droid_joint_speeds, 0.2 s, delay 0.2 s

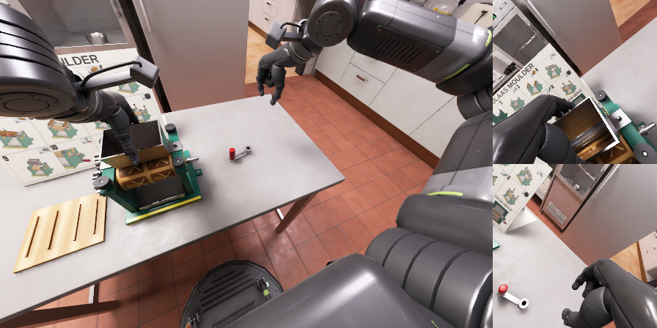R joints 139 64 -111 112 89 -69 39, 504 -276 1012, -1 0 -100, 99 16 -1, 21, tips 15 22 124, 15 72 125, 6 44 74, -10 40 66, -21 39 59. L joints 124 34 -93 118 76 -85 84, 470 72 993, 0 0 -100, -100 2 0, 96, tips 15 12 123, 21 -106 124, 4 -105 125, -13 -106 121, -28 -104 102. Torso joints 190. Base. Camera 142 -34 1264, 53 -29 -80, -40 -91 6

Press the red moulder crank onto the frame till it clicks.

[0.00, 0.00, 0.00, 0.00, 0.00, 0.00, 0.00, 0.79, 0.000, 0.000, 0.000, 0.000, 0.000, 0.000, 0.000, 0.000, 0.000, 0.000, 0.000, 0.000, 0.000, 0.000, 0.000, 0.10, -0.02, 0.12, -0.13, 0.16, -0.09, -0.13, 0.00, 0.000, 0.000, 0.000, 0.000, 0.000, 0.000, 0.000, 0.000, 0.000, 0.000, 0.000, 0.000, -0.002, 0.006, 0.001, 0.000, 0.000, 0.000, 0.00]
